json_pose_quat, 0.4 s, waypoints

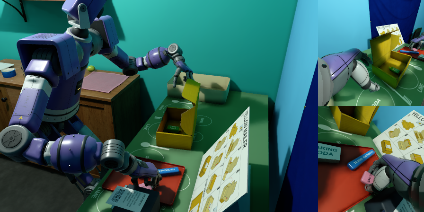R 456 -324 781, 0 0 -100, 77 63 0, 35, tips 15 21 124, 24 72 125, 7 72 125, -10 41 59. L 474 275 920, -10 -52 -85, -87 46 -18, 70, tips 15 -4 124, 24 -89 126, 7 -90 125, -10 -40 66. Base. Camera 679 -955 1461, -23 85 -47, 97 25 -2
{"right": {"position": [0.456, -0.324, 0.781], "rotation": [0.001, -0.429, -0.903, 0.000], "gripper": 0.035, "thumb": [0.015, 0.021, 0.124], "index": [0.024, 0.072, 0.125], "middle": [0.007, 0.072, 0.125], "ring": [-0.010, 0.041, 0.059]}, "left": {"position": [0.474, 0.275, 0.920], "rotation": [0.177, 0.478, -0.835, 0.209], "gripper": 0.070, "thumb": [0.015, -0.004, 0.124], "index": [0.024, -0.089, 0.126], "middle": [0.007, -0.090, 0.125], "ring": [-0.010, -0.040, 0.066]}, "base": [0.000, 0.000, 0.000]}

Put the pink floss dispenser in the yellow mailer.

{"right": {"position": [0.456, -0.317, 0.817], "gripper": 0.021, "thumb": [0.016, 0.035, 0.121], "index": [0.023, 0.065, 0.124], "middle": [0.006, 0.065, 0.123], "ring": [-0.010, 0.042, 0.057]}, "left": {"index": [0.024, -0.090, 0.126]}}
